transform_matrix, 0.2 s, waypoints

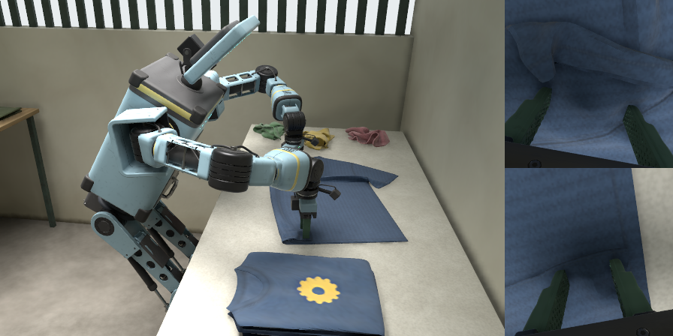R 527 -207 817, 1 0 -100, 17 -99 0, 44. L 460 225 817, 1 2 -100, -33 -94 -2, 76. Base. Camera 533 -1358 1540, -13 90 -41, 99 15 0
right matrix: 0.985 0.173 0.012 0.527 0.173 -0.985 0.002 -0.207 0.012 0.000 -1.000 0.817; gripper: 0.044
left matrix: 0.942 -0.335 0.008 0.460 -0.335 -0.942 0.016 0.225 0.002 -0.017 -1.000 0.817; gripper: 0.076
base: 0.000 0.000 0.000

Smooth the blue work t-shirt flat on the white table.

right matrix: 0.992 0.129 0.004 0.509 0.129 -0.992 0.001 -0.210 0.004 -0.001 -1.000 0.815
left matrix: 0.942 -0.335 0.008 0.460 -0.335 -0.942 0.020 0.225 0.001 -0.022 -1.000 0.815
